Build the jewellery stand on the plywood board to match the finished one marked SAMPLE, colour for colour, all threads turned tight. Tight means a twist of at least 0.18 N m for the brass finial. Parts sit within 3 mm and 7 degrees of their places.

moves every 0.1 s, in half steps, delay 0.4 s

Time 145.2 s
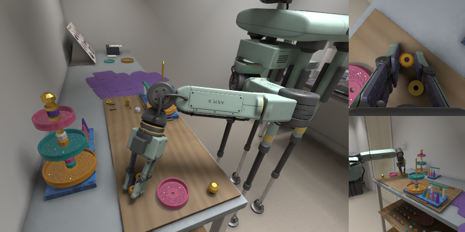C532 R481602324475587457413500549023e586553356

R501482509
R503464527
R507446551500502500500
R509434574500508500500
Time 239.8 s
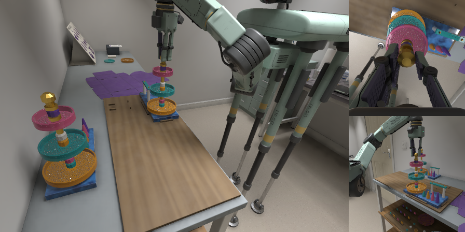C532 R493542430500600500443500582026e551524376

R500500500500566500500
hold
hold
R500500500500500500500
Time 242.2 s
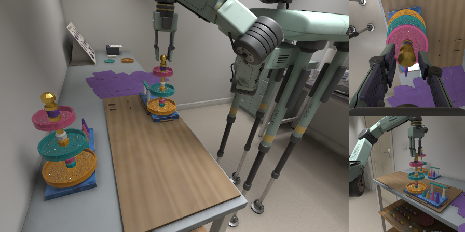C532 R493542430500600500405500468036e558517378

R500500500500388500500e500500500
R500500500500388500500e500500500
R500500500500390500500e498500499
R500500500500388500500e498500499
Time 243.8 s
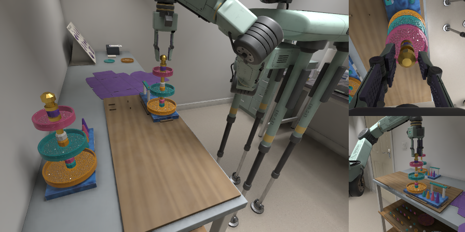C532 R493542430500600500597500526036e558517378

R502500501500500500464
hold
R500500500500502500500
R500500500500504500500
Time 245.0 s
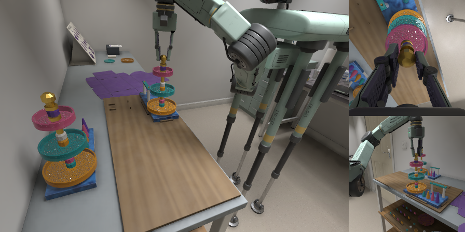C532 R493542430500600500599500489026e554521377

R500500500500612500500e500498500
R500500500500610500500e500500500
R500500500500610500500e500500500
R500500500500612500500e500500500
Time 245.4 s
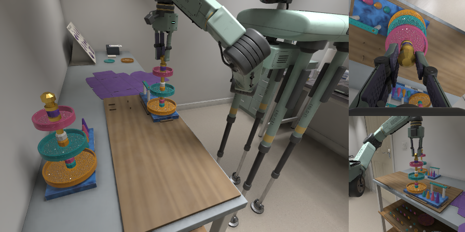C532 R493542430500600500564500423026e551524376

R500500500500610500500e500500500
R500500500500610500500e500500500
R500500500500608500500e500500500
R500500500500612500500e500500500
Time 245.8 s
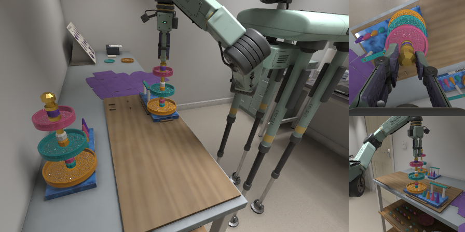C532 R493542430500600500491500400026e552524376

R500500500500612500500e500500500
R500500500500610500500e500500500
R500500500500608500500e500500500
R500500500500610500500e500500500
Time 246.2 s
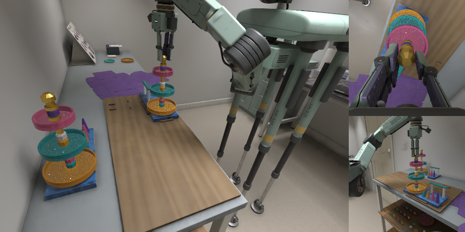C532 R493542430500600500424500435026e552524376

R500500500500612500500e500500500
R500500500500612500500e500500500
R500500500500612500500e500500500
R500500500500612500500e497500501
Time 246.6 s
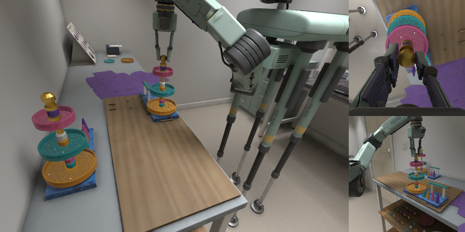C532 R493542430500600500400500507026e552524376

R502500501500612500500e497500501
R502500501500610500500e500500500
R500500500500610500500e500500500
R500500500500612500500e500500500
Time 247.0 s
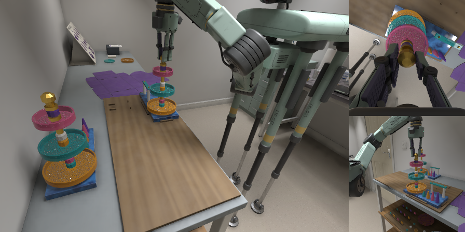C532 R493542430500600500434500575026e552524376

R500500500500602500500e500500500
R500500500500568500500
R500500500500528500500
hold
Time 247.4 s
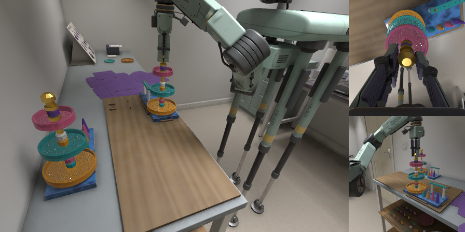C532 R493543430500600500506500600026e551524376

hold
R500500500500498500510
R500500500500490500500
R500500500500454500500e526472505
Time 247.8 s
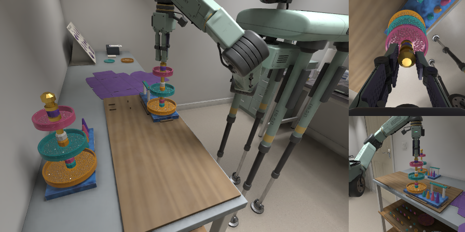C532 R493543430500600500544500590026e551525376

R500498500500416500500
R502498501500394500500e531466509
R500500500500390500500e513488505
R500502500500390500500e511490504
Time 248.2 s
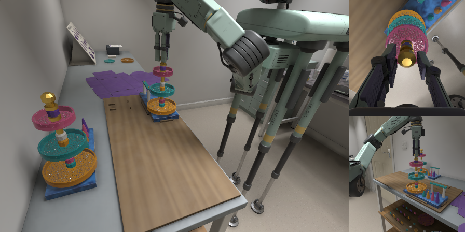C532 R493543430500600500539500592036e551525376

R500500500500390500500e513488505
R500498500500388500500e509490503
R500500500500390500500e502498501
R500500500500390500500e501502498
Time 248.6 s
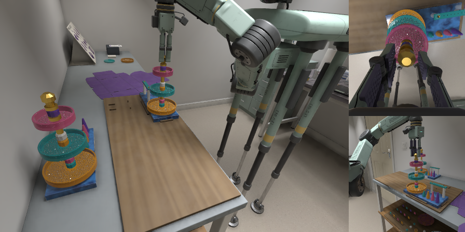C532 R493542430500600500477500597036e556518377

R500500500500390500500e499502497
R500500500500388500500e500500500
R500500500500388500500e500500500
R500500500500388500500e500502500
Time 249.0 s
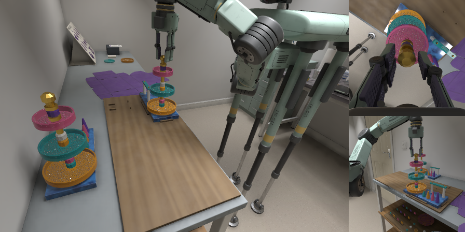C532 R493543430500600500410500544036e558516378

R500500500500390500500e498502499
R500500500500390500500e501502498
R500500500500388500500e500500500
R500500500500390500500e500500500
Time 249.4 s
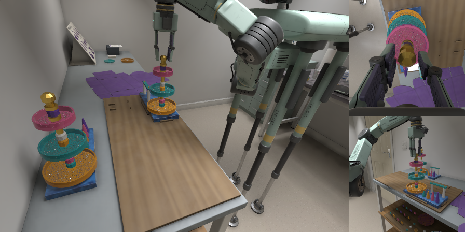C532 R493542430500600500405500468036e558517378

R500500500500390500500e500500500
R500500500500390500500e500500500
R500500500500390500500e500500500
R500500500500390500500e500500500
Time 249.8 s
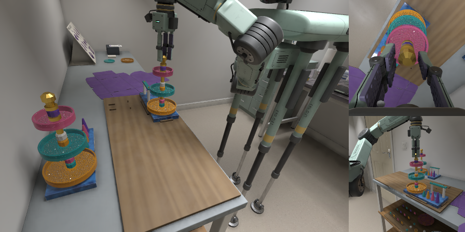C532 R493542430500600500455500410036e558517378

R500500500500390500500e500500500
R500500500500390500500e500500500
R500500500500390500500e500500500
R500500500500390500500e500500500
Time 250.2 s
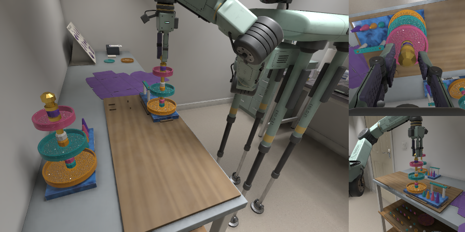C532 R493542430500600500532500405036e558517378

R500500500500390500500e501502498
R500500500500390500500e501502498
R500500500500398500500e500500500
R500500500500432500500
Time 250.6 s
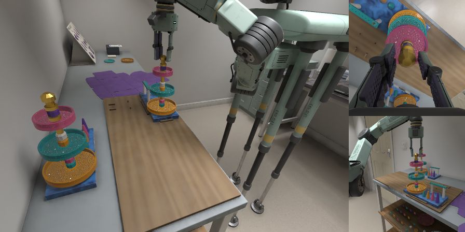C532 R493542430500600500589500455036e558517378

hold
R500500500500496500500e496504499
R500500500
hold
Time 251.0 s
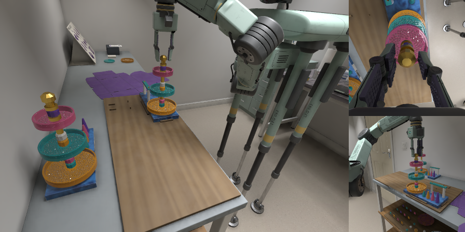C532 R493542430500600500596500527036e558517378

R500500500500500500464
R500500500500502500500
hold
R500500500500504500500
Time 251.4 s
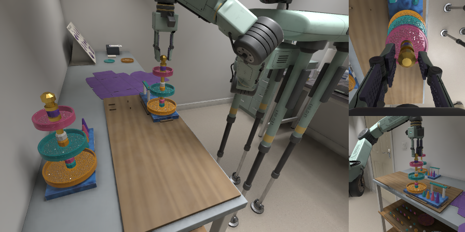C532 R493543430500600500595500532036e558517378

R500500500500512500500
R500500500500548500500
R500500500500584500500
R500500500500606500500
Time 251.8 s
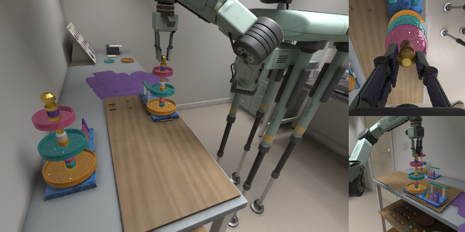C532 R493543430500600500595500531026e558517378

R500500500500608500500e477524494
R500500500500612500500e492506499
R500500500500612500500e502496501
R500500500500612500500e499498502
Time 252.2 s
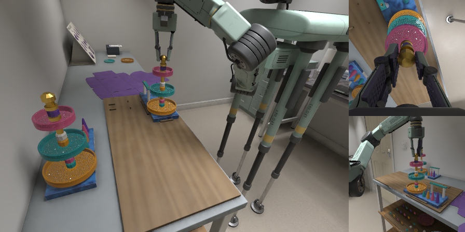C532 R493543430500600500600500491026e554521377

R500500500500610500500e499498502
R500500500500610500500e499498502
R500500500500612500500e499498502
R500500500500610500500e499498502
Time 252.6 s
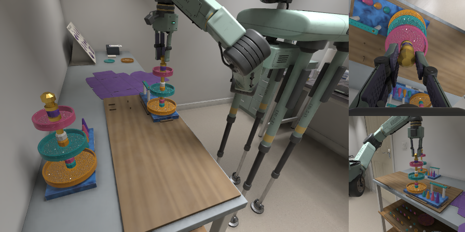C532 R493543430500600500564500423026e551524376

R500500500500610500500e497500501
R500500500498612499500e497500501
R500500500498610499500e500500500
R500500500500610500500e500500500
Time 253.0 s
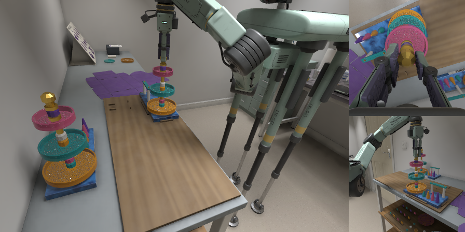C532 R493543430500600500492500400026e552524376

R500500500500612500500e500500500
R502500501500610500500e500500500
R502500501500610500500e500500500
R500500500500610500500e500500500
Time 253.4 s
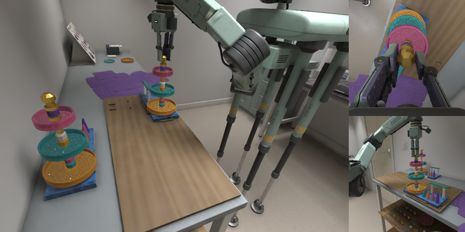C532 R493543430500600500424500435026e551524376

R500500500500610500500e500500500
R502500501500612500500e500500500
R502500501500612500500e500500500
R500500500500610500500e500500500
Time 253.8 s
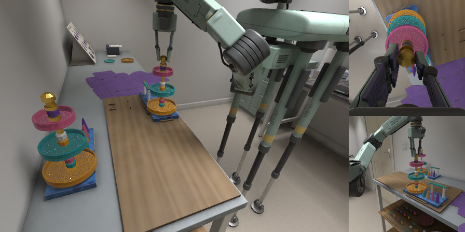C532 R493543430500600500400500507026e551524376

R500500500500612500500e500500500
R500500500500610500500e500500500
R500500500500610500500e503500499
R501500498500610500500e500500500
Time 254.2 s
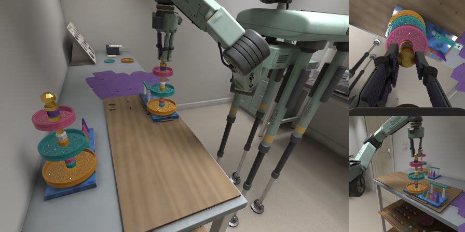C532 R493543430500600500434500575026e551524376

R501500498500604500500e500500500
R500500500500568500500
hold
hold
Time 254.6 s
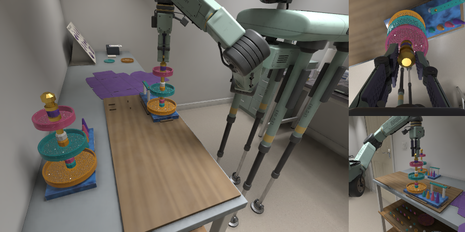C532 R493543430500600500506500600026e551524376

hold
R500500500500498500510
R500500500500490500500
R500500500500456500500e524474505
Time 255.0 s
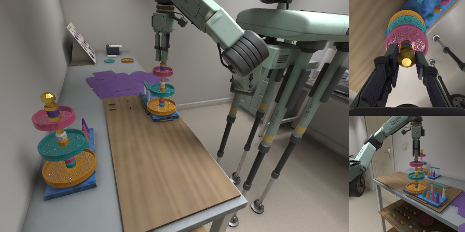C532 R493543430500600500545500590026e551525375

R500500500500416500500
R502498501500394500500e531466509
R500498500500388500500e513488505
R500500500500390500500e506496502
R500502500500390500500e506496502
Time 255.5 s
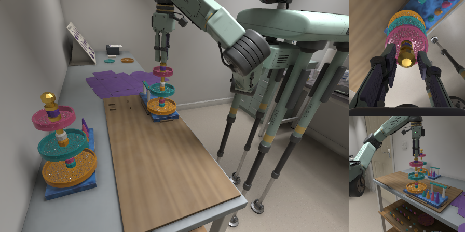C532 R493543430500600500533500594036e552523376

R500500500500388500500e503500499
R500500500500390500500e495508496
R498500499500390500500e495506496
R500500500500390500500e501500498
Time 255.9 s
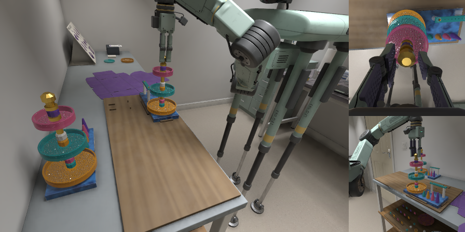C532 R493543430500600500459500591036e556519377

R500500500500390500500e504496501
R500500500500390500500e502500501
R500500500500388500500e509490503
R500500500500390500500e511488504
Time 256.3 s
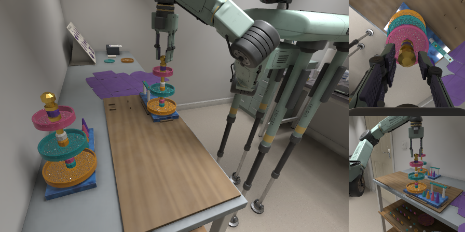C532 R493543430500600500407500536036e556519377

R500498500500390500500e508492503
R500500500500390500500e502500501
R500500500500390500500e500500500
R500500500500390500500e500500500
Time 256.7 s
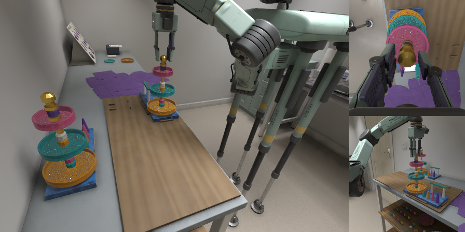C532 R493543430500600500409500460036e557518378

R500500500500390500500e500500500
R500500500500388500500e500500500
R500500500500388500500e500500500
R500500500500388500500e500500500
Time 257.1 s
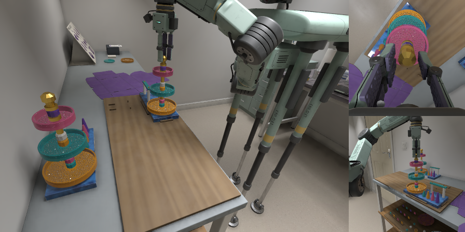C532 R493543430500600500464500407036e558517378

R500500500500390500500e501502498
R500500500500390500500e500500500
R500500500500388500500e500500500
R500500500500388500500e500500500
